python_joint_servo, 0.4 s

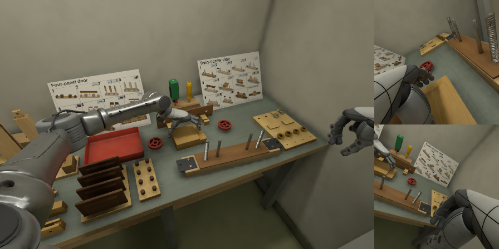R joints 57 77 -47 135 65 -71 54, 574 -240 1120, 0 1 -100, 94 35 0, 21, tips 15 32 135, 25 69 136, 6 69 135, -11 44 71. L joints 49 50 -53 78 93 -47 -26, 729 259 859, -4 -14 -99, -65 76 -9, 104, tips 7 24 126, 25 -127 126, 6 -126 126, -11 -127 123. Torso joints 769. Base. Head 20 41. Camera 135 29 1475, 70 26 -66, 34 -94 0
right.servo_j([0.993, 1.341, -0.826, 2.353, 1.130, -1.234, 0.935])
right.gripper.move(0.021)
right.move_thumb(0.015, 0.032, 0.135)
right.move_index(0.025, 0.069, 0.136)
right.move_middle(0.006, 0.069, 0.135)
right.move_ring(-0.011, 0.044, 0.071)
left.servo_j([0.858, 0.876, -0.920, 1.354, 1.627, -0.816, -0.455])
left.gripper.move(0.104)
left.move_thumb(0.007, 0.024, 0.126)
left.move_index(0.025, -0.127, 0.126)
left.move_middle(0.006, -0.126, 0.126)
left.move_ring(-0.011, -0.127, 0.123)
torso.move(0.769)
base.move(0.000, 0.000, 0.000)
head.move(0.350, 0.719)

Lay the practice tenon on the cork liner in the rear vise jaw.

right.move_thumb(0.016, 0.032, 0.134)
right.move_index(0.025, 0.070, 0.136)
left.servo_j([0.836, 0.837, -0.918, 1.298, 1.626, -0.797, -0.507])
left.move_ring(-0.012, -0.127, 0.123)
head.move(0.347, 0.719)
